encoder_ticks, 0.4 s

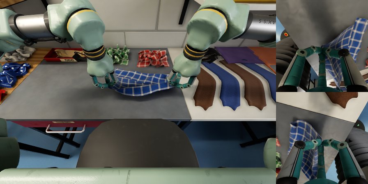R joints 108 42 -88 126 -114 113 63, 400 -168 882, 10 0 -100, -95 29 -9, 2, tips 0 -10 143, 6 6 142, -9 1 142. L joints 106 35 -86 124 -116 115 62, 402 128 881, 10 0 -100, 98 19 10, 0, tips 0 8 142, 8 -4 143, -6 -2 142. Torso joints 177. Base. Head 0 52. Camera 101 0 1207, 62 0 -79, 0 -100 0
3276,2529,1044,3478,748,3338,2768,2,0,-10,143,6,6,142,-9,1,142,3251,2451,1073,3457,729,3358,2752,0,0,8,142,8,-4,143,-6,-2,142,177,0,0,2048,2047,2634

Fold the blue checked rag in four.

3376,2530,1080,3489,751,3377,2748,17,0,10,130,-17,-10,122,18,-10,122,3351,2449,1108,3466,732,3396,2748,18,0,-10,130,-18,10,122,18,11,121,177,0,0,2048,2047,2634
